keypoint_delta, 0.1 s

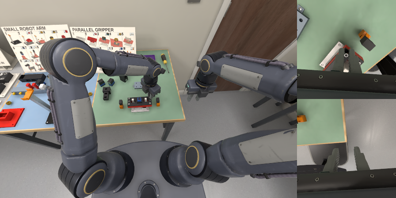R 221 498 313, 0 100 0, 100 0 7, 32. L 11 591 389, 0 100 0, 63 0 -78, 9. Base. Head -4 58. Camera 670, 0 85 53, 100 0 0

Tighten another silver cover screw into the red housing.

R500500500500500500500500500 L500501500494499502504499498 B500500500
